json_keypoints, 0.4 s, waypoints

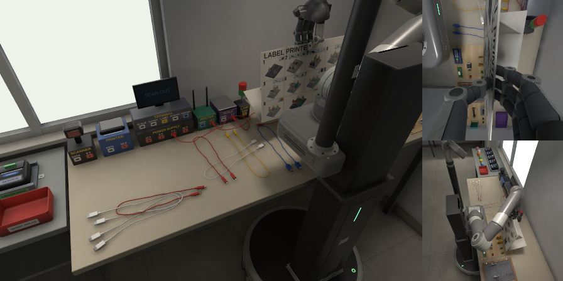R 354 -96 409, 0 1 -100, 100 -3 0, 0, tips 0 -12 175, 30 8 177, 0 8 177, -30 8 178. Base. Camera -501 703 816, 72 -30 -63, -40 -91 -2
{"arm": {"points": [353.0, -97.2, 529.0, 343.5, -95.2, 409.0, 363.5, -95.9, 409.1], "thumb": [0.0, -12.3, 175.4], "index": [30.3, 8.5, 176.8], "middle": [0.0, 8.2, 177.3], "ring": [-30.3, 8.0, 177.8]}, "base": [0.0, 0.0, 0.000]}

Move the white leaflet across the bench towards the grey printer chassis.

{"arm": {"points": [353.6, -247.8, 527.5, 343.6, -247.5, 407.5, 363.6, -247.8, 407.5], "thumb": [0.0, 10.2, 163.5], "index": [30.3, -0.7, 172.7], "middle": [0.0, -2.7, 172.7], "ring": [-30.3, -2.5, 173.3]}, "base": [0.2, 0.0, 0.000]}
